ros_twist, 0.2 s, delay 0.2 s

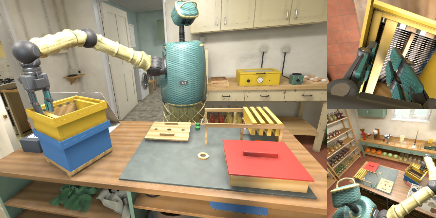R 838 -609 274, 0 0 -100, -86 51 0, 29. Base. Camera 1518 -20 497, -94 -10 -34, -8 99 -7

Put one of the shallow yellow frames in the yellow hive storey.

twist: {linear: {x: 0.000, y: 0.000, z: 0.000}, angular: {x: 0.00, y: 0.00, z: 0.00}}
gripper: {position: 0.025}
cmd_vel: {linear: {x: 0.000, y: 0.000}, angular: {z: 0.00}}
